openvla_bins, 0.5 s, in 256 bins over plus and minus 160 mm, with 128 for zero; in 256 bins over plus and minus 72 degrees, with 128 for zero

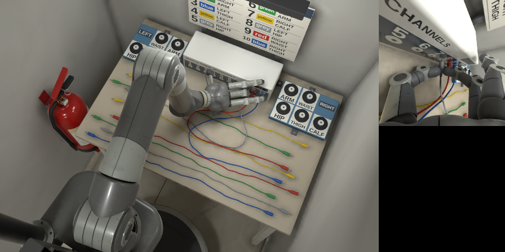R 199 -124 1567, 81 -15 57, 57 -2 -82, 4, tips 0 -15 159, 30 95 176, 0 12 161, -30 95 176. Base. Camera 1470, -3 -36 -93

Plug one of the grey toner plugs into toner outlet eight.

127 130 127 128 128 128 1 128 118 135 128 128 128 128 145 139 128 128 128 128 128 128
